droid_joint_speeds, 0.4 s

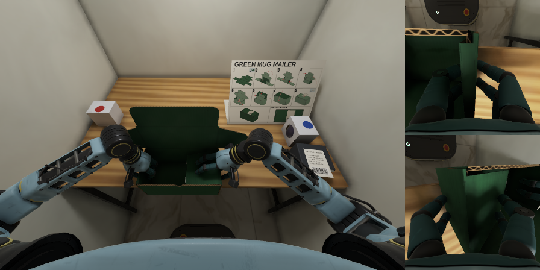R joints 15 35 -40 127 57 -82 -32, 337 -31 864, 1 55 -84, 2 84 55, 88, tips 18 -52 132, 19 52 133, -19 52 133, -19 -51 132. L joints 18 57 -39 130 57 -94 -35, 339 209 839, 0 -6 -100, 0 100 -6, 2, tips 18 11 129, 19 -7 130, -19 -7 130, -19 11 130. Torso joints 695. Base. Head 0 54. Camera 123 -1 1386, 58 0 -81, 0 -100 0

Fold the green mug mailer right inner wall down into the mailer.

[0.17, -0.09, -0.18, -0.04, -0.19, -0.26, 0.16, 0.31, 0.000, 0.006, -0.001, 0.000, -0.014, 0.000, 0.000, -0.013, 0.000, 0.000, 0.007, 0.000, 0.00, 0.00, 0.00, 0.00, 0.00, 0.00, 0.00, 1.00, 0.000, 0.000, 0.000, 0.000, 0.000, 0.000, 0.000, 0.000, 0.000, 0.000, 0.000, 0.000, 0.000, 0.000, 0.000, 0.000, 0.00, 0.00]
